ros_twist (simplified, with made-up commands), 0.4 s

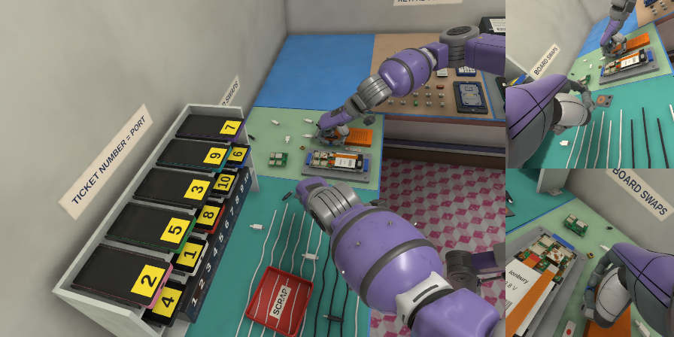R 556 -263 11, 3 0 -100, 100 -5 3, 2, tips 18 34 107, 19 56 108, 7 45 63, -10 43 56. L 557 68 108, 6 -11 -99, -45 88 -13, 0, tips 33 -78 94, 29 -110 122, 5 -40 64, -10 -37 59. Base. Camera 500 504 719, 28 -64 -71, -96 -25 -15

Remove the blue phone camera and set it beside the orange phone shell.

right_twist: {linear: {x: 0.000, y: 0.000, z: -0.023}, angular: {x: 0.00, y: 0.00, z: 0.00}}
right_gripper: {position: 0.000}
right_thumb: {thumb_x: 0.000, thumb_y: 0.000, thumb_z: 0.000}
right_index: {index_x: 0.000, index_y: 0.000, index_z: 0.000}
right_middle: {middle_x: 0.000, middle_y: 0.000, middle_z: 0.000}
right_ring: {ring_x: 0.000, ring_y: 0.000, ring_z: 0.000}
left_twist: {linear: {x: 0.005, y: 0.146, z: 0.049}, angular: {x: 0.00, y: 0.00, z: 0.00}}
left_gripper: {position: 0.000}
left_thumb: {thumb_x: 0.000, thumb_y: 0.000, thumb_z: 0.000}
left_index: {index_x: 0.000, index_y: 0.000, index_z: 0.000}
left_middle: {middle_x: 0.000, middle_y: 0.000, middle_z: 0.000}
left_ring: {ring_x: 0.000, ring_y: 0.000, ring_z: 0.000}
cmd_vel: {linear: {x: 0.000, y: 0.000}, angular: {z: 0.000}}
